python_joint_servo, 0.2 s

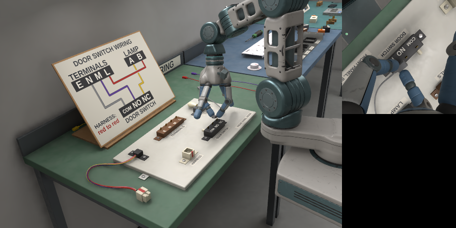R joints -23 38 -3 128 -26 66 -2, 436 88 69, -19 23 -95, 97 20 -14, 8, tips 0 -13 158, 120 0 142, 0 14 157, -120 0 142. Torso joints 526. Base. Camera -187 862 601, 65 -60 -47, -70 -71 -8
arm.servo_j([-0.397, 0.655, -0.044, 2.235, -0.458, 1.158, -0.041])
arm.gripper.move(0.008)
arm.move_thumb(0.000, -0.013, 0.158)
arm.move_index(0.120, 0.000, 0.142)
arm.move_middle(0.000, 0.014, 0.157)
arm.move_ring(-0.120, 0.000, 0.142)
torso.move(0.526)
base.move(0.000, 0.000, 0.000)

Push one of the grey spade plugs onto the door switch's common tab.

arm.servo_j([-0.395, 0.649, -0.033, 2.241, -0.443, 1.142, -0.055])
arm.gripper.move(0.005)
arm.move_thumb(0.000, -0.012, 0.157)
arm.move_middle(0.000, 0.012, 0.156)
